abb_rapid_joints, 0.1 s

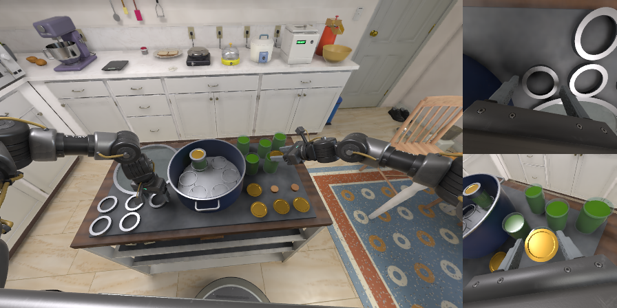R joints 71 45 -91 94 -26 -6 -103, 645 -180 138, 49 59 -65, 77 -64 0, 65. L joints 87 44 -118 106 -62 -10 -35, 461 328 44, -1 0 -100, 8 100 0, 83. Torso joints 809. Camera 131 4 684, 68 3 -73, 4 -100 0
T_ROB_R: MoveAbsJ [71.4,45.3,-91.0,93.6,-26.2,-6.4,-102.6], vmax, fine, tool0;
T_ROB_R: g_MoveTo 65.5;
T_ROB_L: MoveAbsJ [86.8,44.1,-117.7,105.6,-61.8,-9.8,-35.1], vmax, fine, tool0;
T_ROB_L: g_MoveTo 82.8;
Set_torso [809.2];

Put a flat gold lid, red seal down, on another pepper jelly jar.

T_ROB_R: MoveAbsJ [70.7,42.5,-92.1,90.2,-24.5,-6.3,-103.3], vmax, fine, tool0;
T_ROB_R: g_MoveTo 61.8;
T_ROB_L: MoveAbsJ [85.0,43.6,-117.9,104.3,-60.5,-11.0,-35.9], vmax, fine, tool0;
